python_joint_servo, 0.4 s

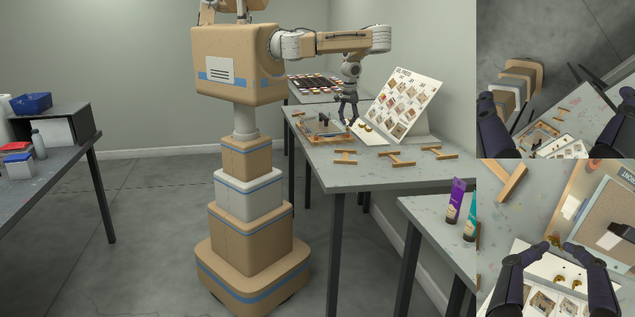R joints 96 53 -111 118 -73 -5 75, 323 -333 912, 0 0 -100, 20 98 0, 20, tips 0 -18 146, 0 19 147. L joints 142 43 -140 90 -81 35 -46, 390 429 1129, 0 0 -100, 98 18 0, 126, tips 0 101 127, 0 -103 129. Torso joints 558. Base. Camera -983 -1182 1412, 57 72 -40, 77 -64 -6
right.servo_j([1.671, 0.918, -1.942, 2.057, -1.281, -0.095, 1.314])
right.gripper.move(0.020)
right.move_thumb(0.000, -0.018, 0.146)
right.move_index(0.000, 0.019, 0.147)
left.servo_j([2.485, 0.758, -2.448, 1.570, -1.412, 0.608, -0.809])
left.gripper.move(0.126)
left.move_thumb(0.000, 0.101, 0.127)
left.move_index(0.000, -0.103, 0.129)
torso.move(0.558)
base.move(0.000, 0.000, 0.000)

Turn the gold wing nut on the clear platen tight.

right.servo_j([1.697, 0.913, -1.977, 2.057, -1.258, -0.085, 0.425])
right.gripper.move(0.021)
right.move_thumb(0.000, -0.019, 0.146)
left.servo_j([2.485, 0.756, -2.448, 1.568, -1.411, 0.608, -0.809])
left.move_thumb(0.000, 0.102, 0.126)
